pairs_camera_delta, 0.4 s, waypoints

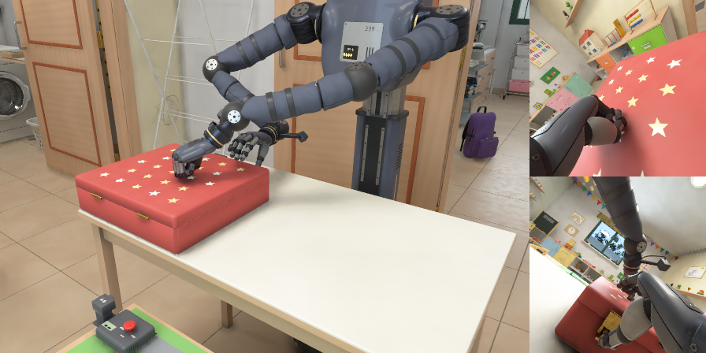R -47 -31 1213, -36 86 -36, -32 -47 -82, 91, tips 15 -8 123, 21 98 126, 4 98 126, -13 98 121, -28 99 105. L -207 17 1122, -17 92 36, 97 8 24, 0, tips 34 -67 99, 20 -42 63, 6 -40 64, -10 -38 59, -22 -37 55. Base. Camera 533, 0 -92 -38

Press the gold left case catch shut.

R: position x=-8 y=+3 z=-7 rotation rx=-1.1 ry=+0.4 rz=+0.8 grip=-14 thumb thumb_x=-1 thumb_y=+12 thumb_z=+3 index index_x=+0 index_y=+0 index_z=+0 middle middle_x=+0 middle_y=+0 middle_z=+0 ring ring_x=+0 ring_y=+0 ring_z=+0 little little_x=+0 little_y=+1 little_z=+0 | L: position x=+0 y=+15 z=+6 rotation rx=-0.2 ry=+0.1 rz=-0.9 thumb thumb_x=-1 thumb_y=+4 thumb_z=+4 index index_x=+0 index_y=+1 index_z=+0 middle middle_x=+0 middle_y=+1 middle_z=+0 ring ring_x=+0 ring_y=+0 ring_z=+1 little little_x=+0 little_y=+0 little_z=+1 | base forward=+0 left=+0 turn_left=+0.0
